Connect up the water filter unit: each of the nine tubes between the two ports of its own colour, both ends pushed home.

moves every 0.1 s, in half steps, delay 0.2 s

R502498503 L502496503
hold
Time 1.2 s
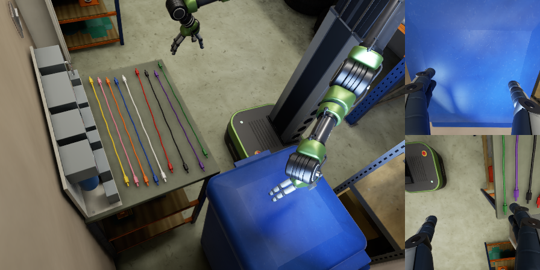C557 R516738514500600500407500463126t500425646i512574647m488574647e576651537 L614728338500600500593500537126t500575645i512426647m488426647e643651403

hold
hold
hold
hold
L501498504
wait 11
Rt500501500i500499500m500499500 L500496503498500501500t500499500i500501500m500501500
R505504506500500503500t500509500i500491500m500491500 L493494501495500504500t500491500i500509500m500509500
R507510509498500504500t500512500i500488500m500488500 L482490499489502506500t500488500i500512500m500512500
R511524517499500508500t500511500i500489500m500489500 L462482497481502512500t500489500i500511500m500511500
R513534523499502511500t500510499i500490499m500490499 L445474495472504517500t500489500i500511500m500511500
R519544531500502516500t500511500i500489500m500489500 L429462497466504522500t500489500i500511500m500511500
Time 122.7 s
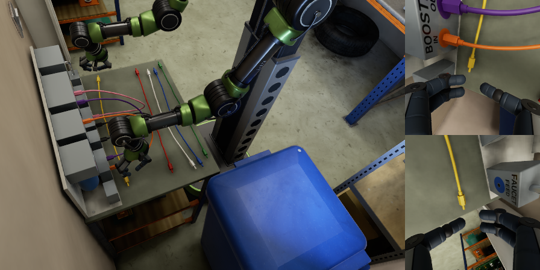C557 R411756482470594514406474479021t500480630i512519631m488519631e492682496 L472756357487594469578529555023t500521630i512481631m488481631e544683396

hold
hold
hold
L503498500498506504500
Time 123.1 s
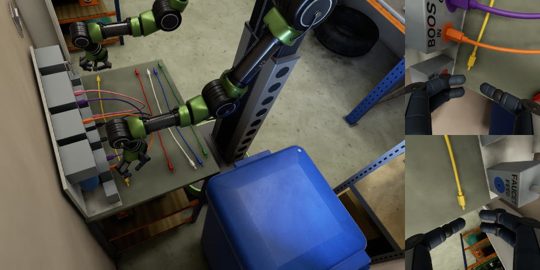C557 R411756482470594514406474479021t500480630i512519631m488519631e492682496 L472756356490595469575528560023t500521630i512481631m488481631e544683395

L501496502497514505500
L500498503498526507500
L495500504498538504500
L494502505500546503500
L492502506500550503500
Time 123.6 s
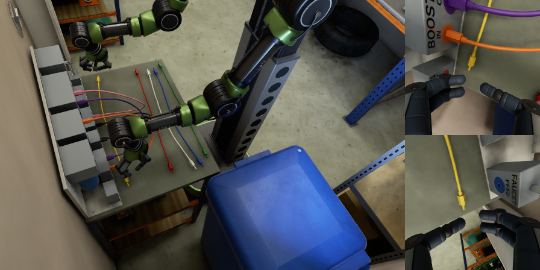C557 R411756482470594514406474479021t500480630i512519631m488519631e492682496 L472756357485594469579530554023t500521630i512481631m488481631e546684396

L492502506500552503500
L494502505500554503500
L494502505500554503500
L494502505500554503500
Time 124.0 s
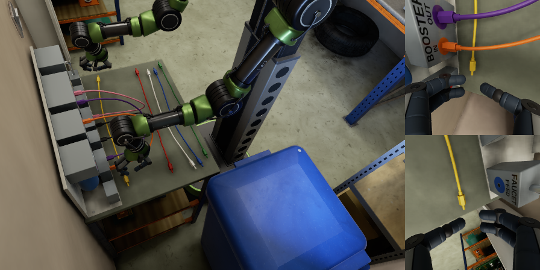C557 R411756482470594514406474479021t500480630i512519631m488519631e492682496 L470756357475594475590532530023t500521630i512481631m488481631e548685398

L494502505498552504500
L492502503498552504500
L492502503498552504500
L492502503498552504500
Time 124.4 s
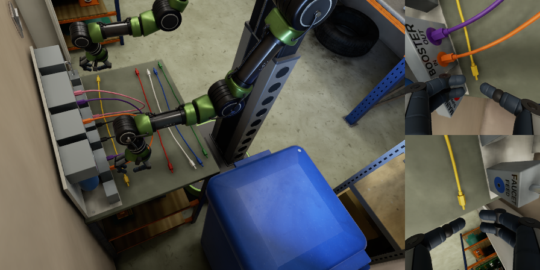C557 R411756482470594514406474479021t500480630i512519631m488519631e492682496 L468757358468593483594533503023t500521630i512481631m488481631e550686399

L492502503498552504500
L494502505499552506500
L494502505499554506500
L494502505499554506500
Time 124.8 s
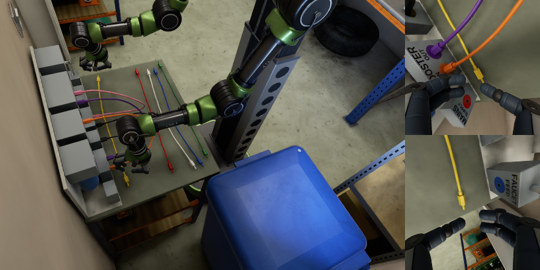C557 R411756482470594514406474479021t500480630i512519631m488519631e492682496 L467757359462592493590535475023t500521630i512481631m488481631e552686399

L492500503498552504500
L491500505498552504500
L490500503498552504500
L491502505498552504500
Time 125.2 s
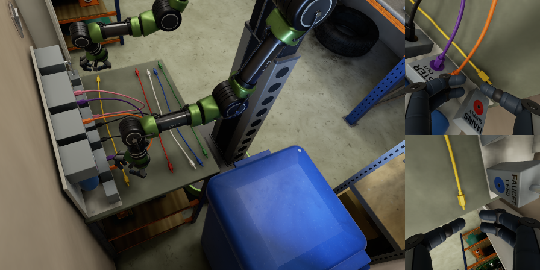C557 R411756482470594514406474479021t500480630i512519631m488519631e492682496 L465758360459591504578537450023t500521630i512481631m488481631e553687399

L492502503499552506500
L492502503499552506500
L492500503499552506500
L491500505498550504500
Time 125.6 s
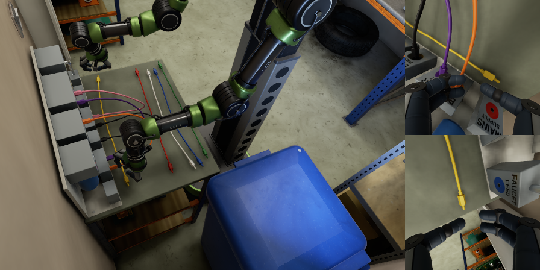C557 R411756482470594514406474479021t500480630i512519631m488519631e492682496 L463758361460590516560539430023t500521630i512481631m488481631e554687399

L492500503500544503500
L494500502500534503500
L496500501500522503500
hold
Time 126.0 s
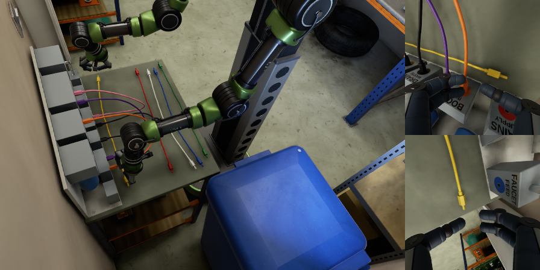C557 R411756482470594514406474479021t500480630i512519631m488519631e492682496 L462759362464590526538539416023t500521630i512481631m488481631e553686398

hold
hold
hold
hold
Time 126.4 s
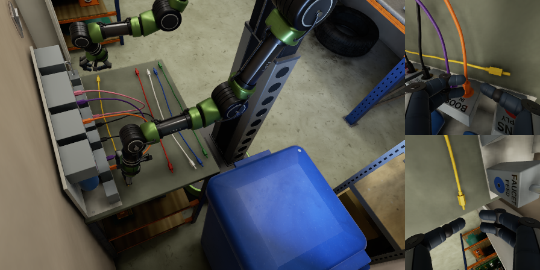C557 R411756482470594514406474479021t500480630i512519631m488519631e492682496 L461759362465589528532540414023t500521630i512481631m488481631e553686397

hold
L502498503
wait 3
L492518496
L484540492500502500500
L479558489500504500500
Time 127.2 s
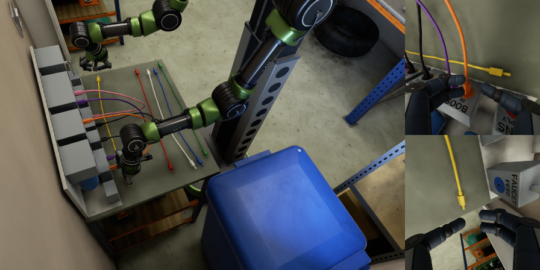C557 R411756482470594514406474479021t500480630i512519631m488519631e492682496 L461759362465589528532540414023t500521630i512481631m488481631e552686397

L481564489
L495554497
L511548507
L522544515m500496507
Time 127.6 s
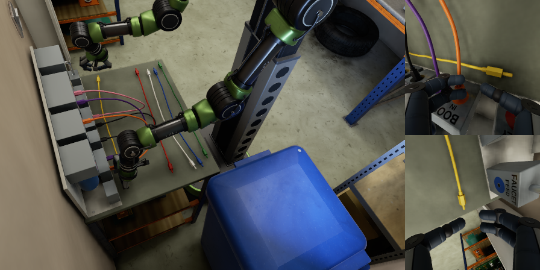C557 R411756482470594514406473479021t500480630i512519631m488519631e492682496 L458765360464589529530540413023t500521630i512478630m488484626e547684394

L533542522i500505501
L543540529m500494509
L552534533i500507501m500493510
L545510531i500507501m500491510
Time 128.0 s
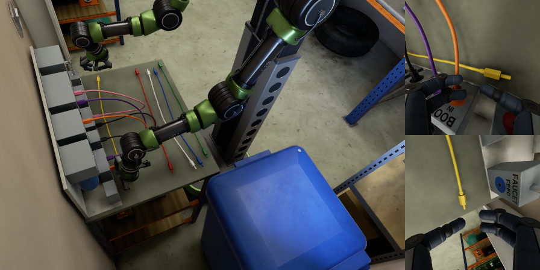C557 R411756482470594514406474479021t500480630i512519631m488519631e491682496 L461767360463588530530542414022t500521630i512478630m488485626e550685395

L531482526m500490510
L522456518496492495500t500501501i500502500m500491506
L513444510498482497500i500498499
L508454504499468496500m500492503
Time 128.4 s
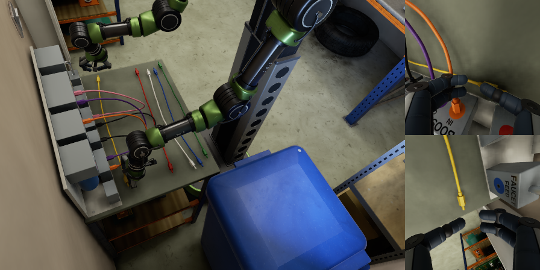C557 R411756482470594514406474479021t500480630i512519631m488519631e492682496 L466766363465589529532541414020t500520630i512484631m488482634e556688399

L506470498499458496500i500497500m500495500
L506486495501452494500m500503496
L508492494501450494500m500505495
L508494494500448497500m500505496
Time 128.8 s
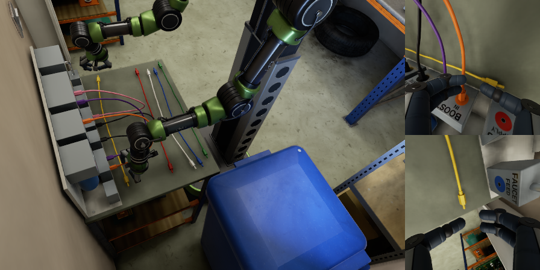C557 R411756482470594514406474479021t500480630i512519631m488519631e492682497 L467760364462590521549539422025t500520630i512482631m488476635e557688400

L508494494500448497500
L509494495500448497500
L508492494501448494500m500501499
L506494495501448494500
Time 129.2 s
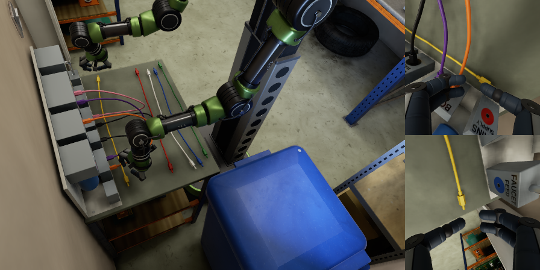C557 R411756482470594514406474479021t500480630i512519631m488519631e492682496 L468760362459591510570538440023t500520630i512481631m488480631e557688401

L506494495501448494500
L506496495502448496500
L506494495500448497500
L506494495500448497500
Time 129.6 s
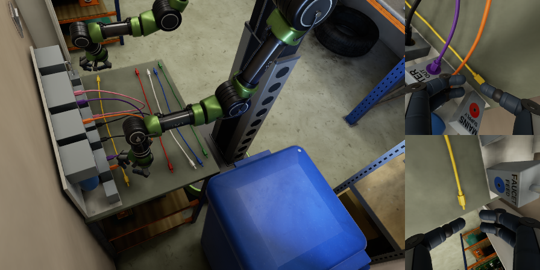C557 R411756482470594514406474479021t500480630i512519631m488519631e492682496 L468759361460592498585536462022t500520630i512481631m488481631e555687400

L508494494502448496500
L508494494502448496500
L506494495502448496500
L506494495501450494500
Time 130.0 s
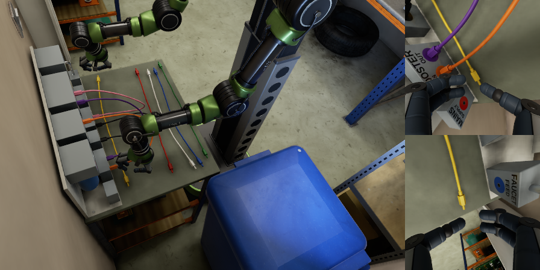C557 R411756482470594514406474479021t500480630i512519631m488519631e492682496 L469758360464592488593535489022t500520630i512481631m488481631e553687400

L506494495501450494500
L506494495501448494500
L505494493500448497500
L505494493500448497500
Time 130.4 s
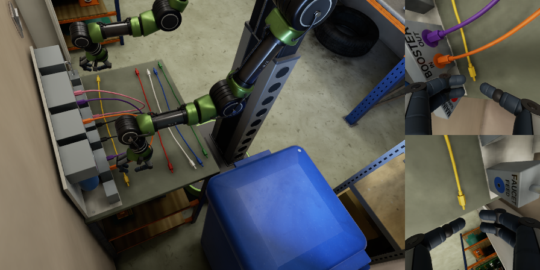C557 R411756482470594514406474479021t500480630i512519631m488519631e492682496 L470757359471593479593532515022t500520630i512481631m488481631e550685399

L508494494502448496500
L505494493502450496500
L505494493502452496500
L503494495500458497500
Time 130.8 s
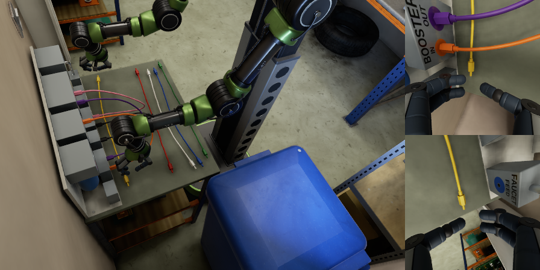C557 R411756482470594514406474479021t500480630i512519631m488519631e492682496 L471757357480594472586530542022t500520630i512481631m488481631e546684397

L505496496500466497500
hold
L504498499
L503498500500496500500
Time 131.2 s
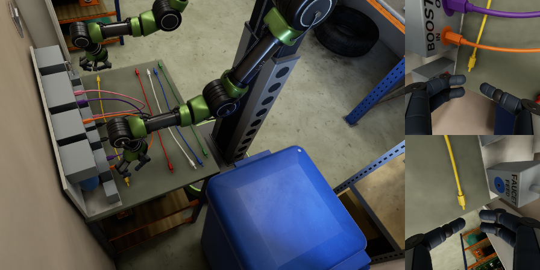C557 R411756482470594514406474479021t500480630i512519631m488519631e492682496 L471756357488594469576529558022t500520630i512481631m488481631e544683396

L503498500
hold
hold
L501498502498508501500
L501496502500516503500
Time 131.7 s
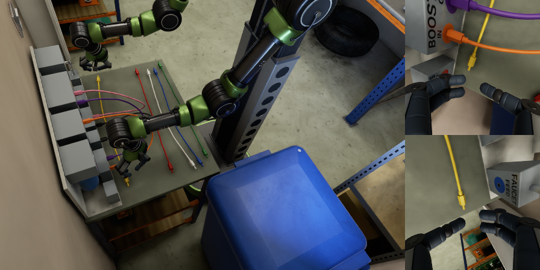C557 R411756482470594514406474479021t500480630i512519631m488519631e492682497 L472756356489594469575529560022t500520630i512481631m488481631e544683396

L498498504498528504500
L495498504501538504500
L494500505500546503500
L494502505500550503500
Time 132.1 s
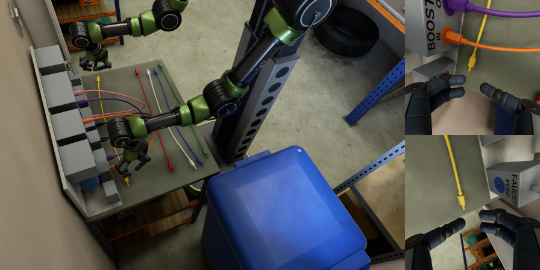C557 R411756482470594514406474479021t500480630i512519631m488519631e492682496 L471756357485594470580530552022t500520630i512481631m488481631e545684396

L494502505498552504500
L494502505498552504500
L494502505500552503500
L494502505500552503500
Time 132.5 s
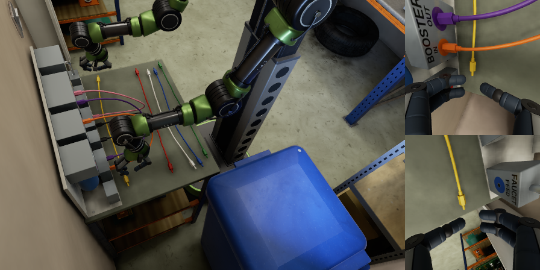C557 R411756482470594514406474479021t500480630i512519631m488519631e492682496 L470756357475594475590532529022t500520630i512481631m488481631e548685398

L494502505500552503500
L492502503499552506500
L492502503499552506500
L492502503499552506500
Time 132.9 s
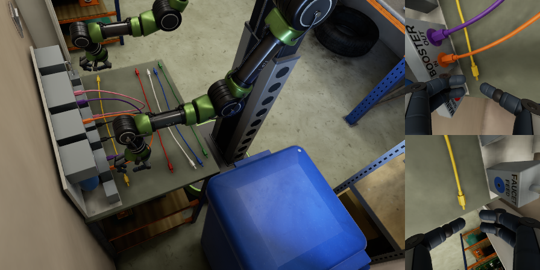C557 R411756482470594514406474479021t500480630i512519631m488519631e492682496 L468757358468593483594533502022t500520630i512481631m488481631e550685398

L492502503498552504500
L494502505498552504500
L494502505498552504500
L494502505499552506500
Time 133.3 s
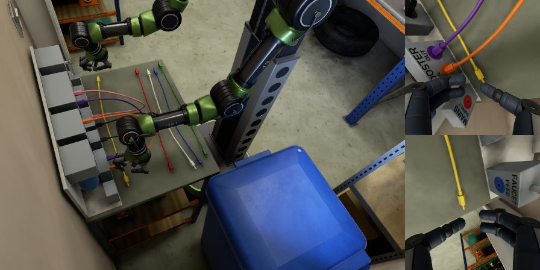C557 R411756482470594514406474479021t500480630i512519631m488519631e492682496 L466757359462592493590536475022t500520630i512481631m488481631e552686399

L492502503499552506500
L492502503498552504500
L491500502498552504500
L492500503498552504500
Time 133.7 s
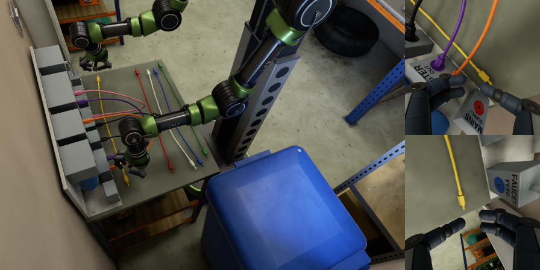C557 R411756482470594514406474479021t500480630i512519631m488519631e492682496 L465758360459591505578538450022t500520630i512481631m488481631e553687399

L492500503499552506500
L491502505501552504500
L491502505501552504500
L490500503498548504500
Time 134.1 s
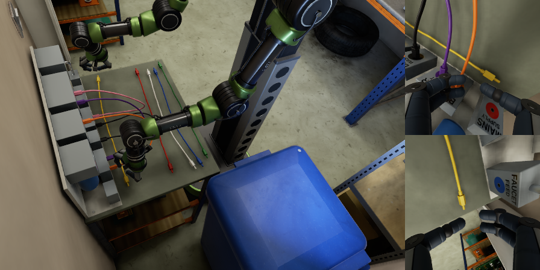C557 R411756482470594514406474479021t500480630i512519631m488519631e492682496 L463758361460590516560539430022t500520630i512481631m488481631e553687398

L494500502498542504500
L494500502498534504500
hold
hold
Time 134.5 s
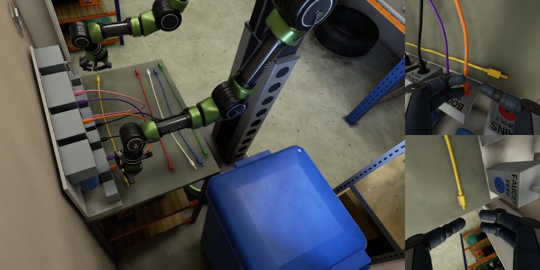C557 R411756482470594514406474479021t500480630i512519631m488519631e492682496 L462759362464590526539539417022t500520630i512481631m488481631e552686398

hold
hold
hold
L496514498498502507500
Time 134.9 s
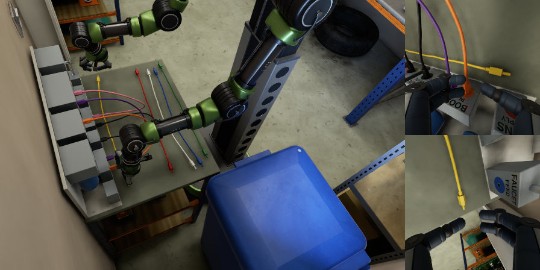C557 R411756482470594514406474479021t500480630i512519631m488519631e492682496 L461759362465589528533540414022t500520630i512481631m488481631e552686397

L491532495494504512500
L485552491492506519500
L483560491489508521500
L491556495
L502550503
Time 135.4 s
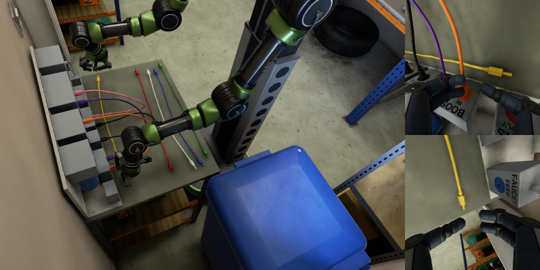C557 R411756482470594514406474479021t500480630i512519631m488519631e492682496 L459764361460588526528539412022t500520630i512481631m488482630e553686397

L514546512497500502500m500497505
L524540517i500504501m500495507
L531530524i500504501m500494508
L543528529498500494500m500493509
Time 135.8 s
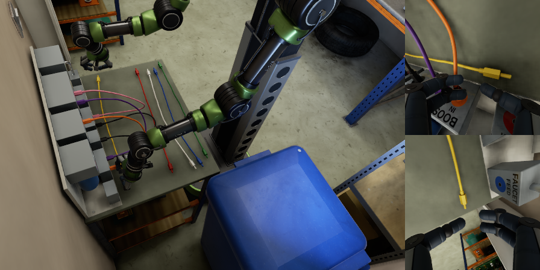C557 R412756482470594514406473479021t500480630i512519631m488519631e492682496 L460767360453585525523539411022t500520630i512479630m488485625e555687398

L549520533
L538498529i500502501m500491509
L529468521498498497500
L514442512498492497500i500499500m500491505
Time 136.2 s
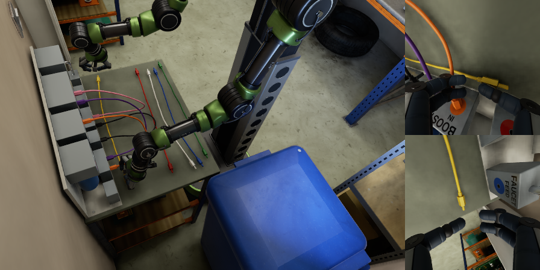C557 R411756482470594514406474479021t500480630i512519631m488519631e492682496 L464769362454585525524539411018t500518628i512482631m488484631e560689401

L505442503500478497500
L504458499502466496500m500495501
L505478496503456495500m500502497
L508488494503452495500m500505495
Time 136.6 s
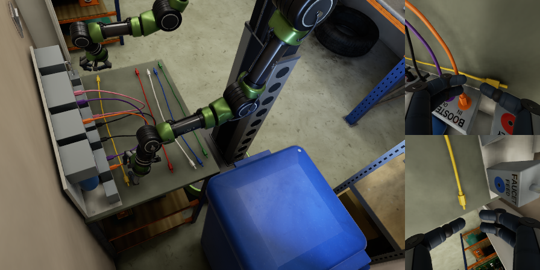C557 R411756482470594514406474479021t500480630i512519631m488519631e492682497 L466762364454586522530539413024t500520630i512482631m488476636e564690403

L507492492506450495500
L508494494505450496500
L506494495506450495500
L508494497503450495500
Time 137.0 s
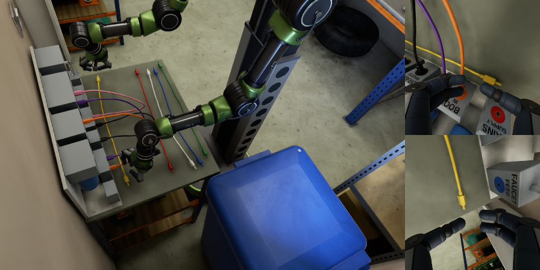C557 R411756482470594514406474479021t500480630i512519631m488519631e492682496 L467760363452587512553539425022t500520630i512482631m488480631e563689403

L506494495505450493500
L506496495503450495500
L506496495505450493500
L506494495505450493500
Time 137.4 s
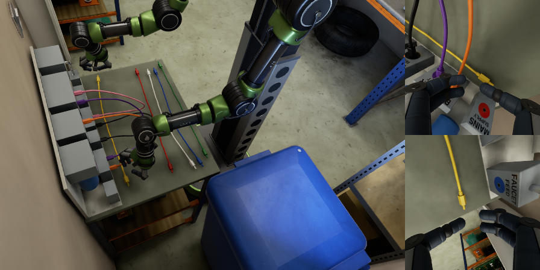C557 R411756482470594514406474479021t500480630i512519631m488519631e492682496 L468759362453588500572539443022t500520630i512482631m488480631e561689403

L506494495506450495500
L506494495505450496500
L506494495505450496500
L506494495503450495500
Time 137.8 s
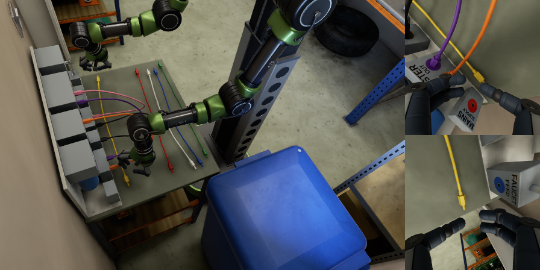C557 R411756482470594514406474479021t500480630i512519631m488519631e492682496 L469759361456589490586538467022t500520630i512482631m488480631e558688402

L506494495505450493500
L505494493505450493500
L505494493506450495500
L507494492505450496500
